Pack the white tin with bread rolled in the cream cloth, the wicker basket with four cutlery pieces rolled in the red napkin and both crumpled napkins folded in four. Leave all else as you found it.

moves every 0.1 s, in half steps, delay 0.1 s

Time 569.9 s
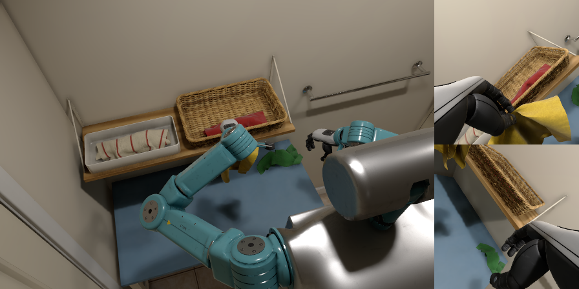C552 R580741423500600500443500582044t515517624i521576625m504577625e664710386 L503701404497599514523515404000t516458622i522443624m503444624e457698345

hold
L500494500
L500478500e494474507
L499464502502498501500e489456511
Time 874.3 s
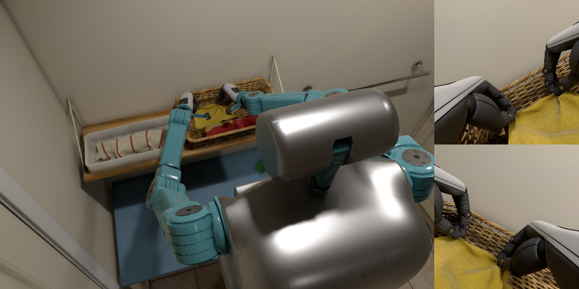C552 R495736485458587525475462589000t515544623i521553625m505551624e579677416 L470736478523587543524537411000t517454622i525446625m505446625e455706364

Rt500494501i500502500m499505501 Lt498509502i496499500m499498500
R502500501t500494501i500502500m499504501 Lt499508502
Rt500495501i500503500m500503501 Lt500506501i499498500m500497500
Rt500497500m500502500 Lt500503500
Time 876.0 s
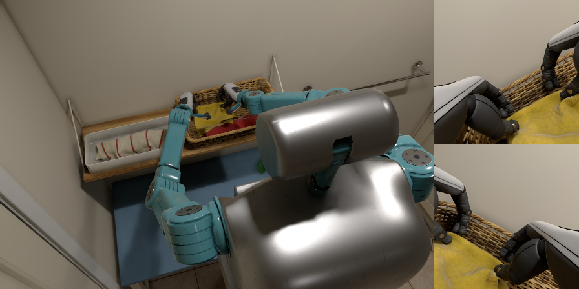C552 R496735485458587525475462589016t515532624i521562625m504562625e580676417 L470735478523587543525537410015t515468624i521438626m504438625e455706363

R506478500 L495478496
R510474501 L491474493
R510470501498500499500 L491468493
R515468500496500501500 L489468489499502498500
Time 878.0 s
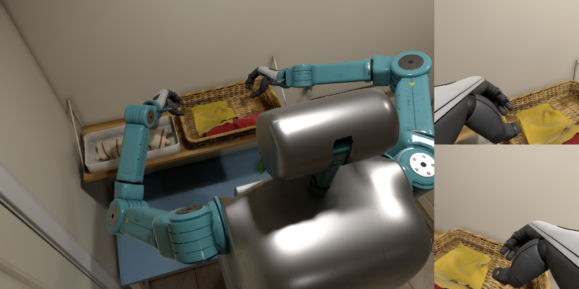C552 R524703465444583498474485596028t515526624i521568625m504568625e622647417 L461703445555579528526515405027t515474624i521432626m504432625e431703344

R518492480 L501492475
hold
hold
hold
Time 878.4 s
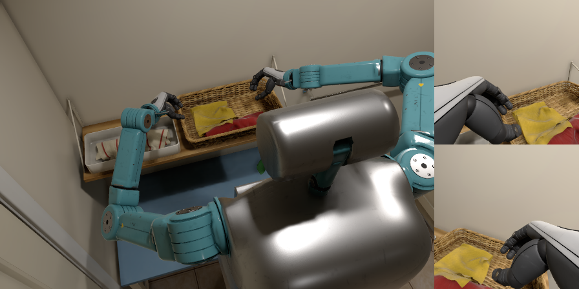C552 R526702463443582496474486596030t515525624i521570625m504570625e626647416 L461702442556578527526514404030t515476624i521431626m504430625e430703342

hold
hold
L500498500
hold
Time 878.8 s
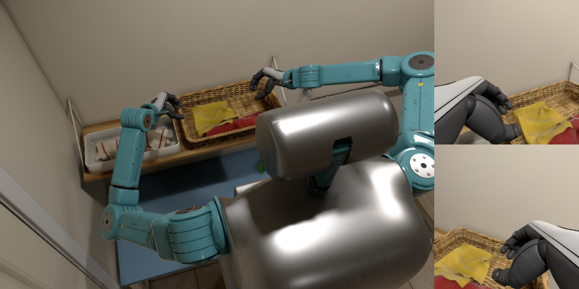C552 R526702462443582496474486596030t515525624i521570625m504570625e626647416 L461702442556578527526514404030t515476624i521430626m504430625e430702342

hold
L498500501
hold
hold
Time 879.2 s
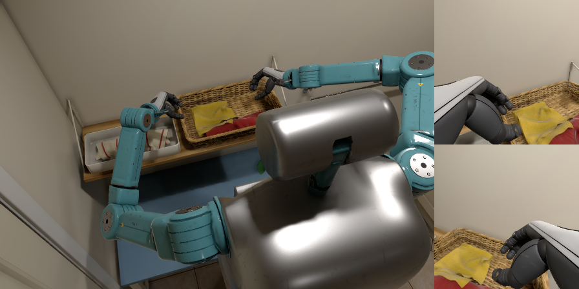C552 R526702463443582496474486596030t515525624i521570625m504570625e626647416 L460702442556578527526514404030t515476624i521430626m504430625e430702342

hold
R509502490503500497500t500499500 L508502486500502506500t500501500
R520504479505500495500t500498500i500501500m500501500 L514504471500504515500t500502500i500499500m500499500
R528504473508500494500 L517504461500504521500
R529506469508500494500t500498500i500502500m500502500 L518506459502506523500i500498500m500498500
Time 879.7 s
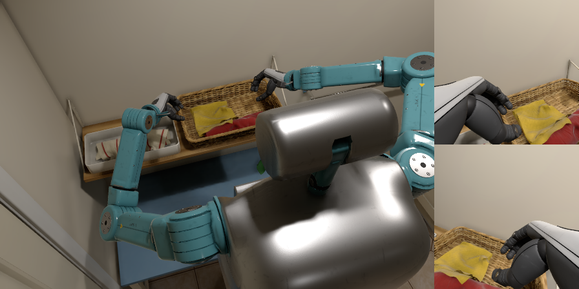C552 R529702460445584498473484595032t515523624i521570625m504570625e629648414 L462702438551582526523516404032t515477624i521430626m504430625e428702339

R532508467508500492500 L520508458502510523500
R532510465508498492500 L520510458504512524500t500502500i500498500m500498500
R535512462510498493500m500501500 L519512455506512522500
R539514457513496491500t500498500i500501500m500502500 L521514454507514519500
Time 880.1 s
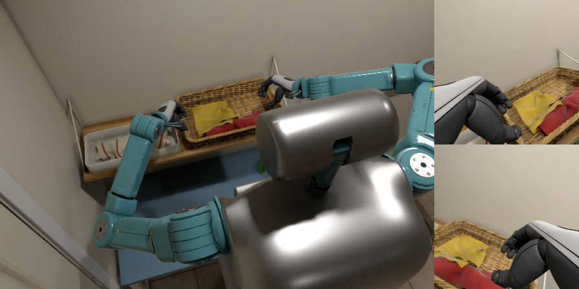C552 R536704453450586504472480594035t515522624i521572625m504572625e637650411 L465704429538589526514522403035t515478624i521428626m504428625e426702333

R543516456513496491500e542510474 L525516455510518517500
R543518456512496493500i500501500e539510473 L528516458510520517500t501501500i500499500m500499500
R541518457514494496500 L531518465512522516500
R538520459514494494500i500501500 L531520469513522514500t500501500i500499500m500499500
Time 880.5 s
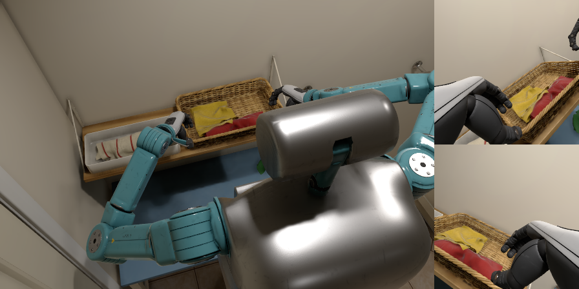C552 R545708444454588511468472591038t515521624i521573625m504573625e646653405 L470708420529591528498530405037t515479624i521427626m504427625e424702325

R537522463514494494500 L533522472511524513500t500501500
R535520464512492495500 L532520476511524511500
R532520467511492497500 L530518481512522510500
R529520471511492499500t501499500i500501500m500501500 L529518485510520507500
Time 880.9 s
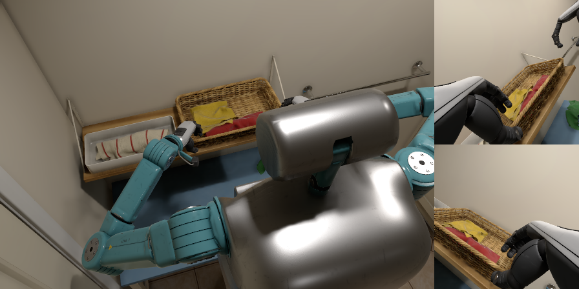C552 R553712436457588518462465586038t515520624i522574625m504574625e653658398 L477712415526591532479537410039t515480624i521426626m504426625e423703320

R526520474509494498500 L526516489510520507500
R522516479509494498500 L521514491509518507500
R512510487 L514510496505510504500
hold
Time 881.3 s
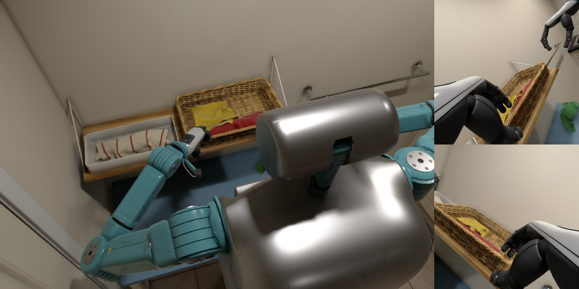C552 R558715431457587522458459581040t515520624i522574625m504574626e658661392 L482715413525590535465542416039t515480624i521426626m504426625e423703318

L500500500
hold
hold
hold
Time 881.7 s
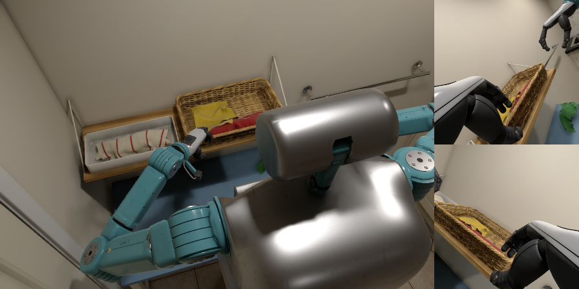C552 R558716431457587522458459581040t515520624i522574625m504574626e658661392 L482715413526590535465542416039t515480624i521426626m504426625e423703318

hold
L501502498
hold
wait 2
B499496500
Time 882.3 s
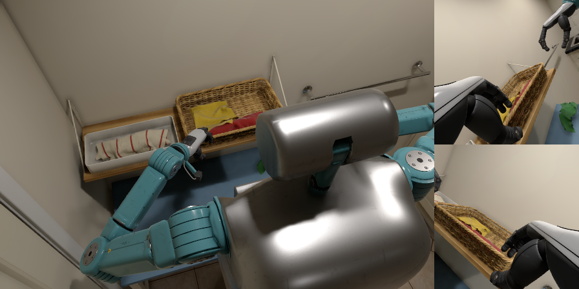C552 R558716431457587522458459581040t515520624i522574625m504574626e658661392 L482716412526590535465542416039t515480624i521426626m504426625e423703317

B496486500
B491472500
L510498501 B487459500
B484450500
